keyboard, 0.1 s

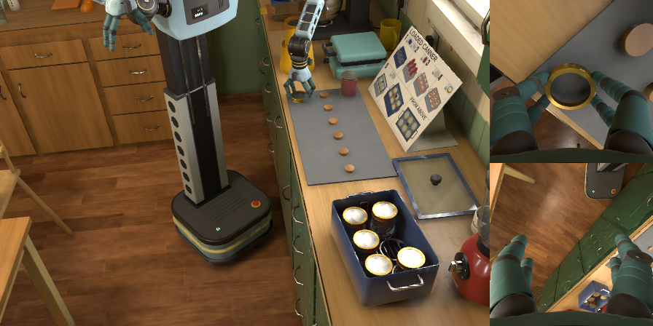R -399 672 1401, 0 100 0, 77 0 64, 112, tips 19 -66 131, 19 66 131, -19 66 131, -19 -66 131. L 135 1144 1749, 0 100 0, 82 0 -58, 53, tips 19 33 130, 19 -36 131, -19 -37 131, -19 34 131. Base. Camera 2081, -5 65 76, 100 8 0

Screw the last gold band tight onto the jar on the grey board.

L> d15 r16 w1 q8 x14
